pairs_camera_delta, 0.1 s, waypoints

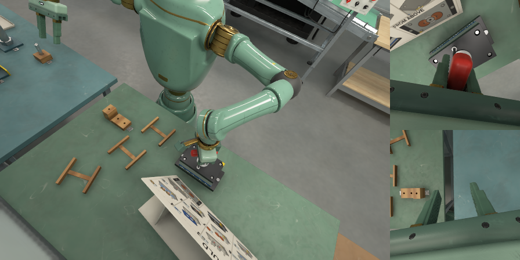R -527 -335 715, -31 82 48, -91 -40 10, 51. L 18 98 685, -14 54 83, -13 -84 52, 20. Base. Camera 798, 14 -54 -83

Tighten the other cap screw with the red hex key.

R: position x=+0 y=+0 z=-1 | L: position x=+0 y=-1 z=+3 rotation rx=-2.2 ry=+8.6 rz=+13.6 grip=-19 | base forward=+0 left=+0 turn_left=+0.0
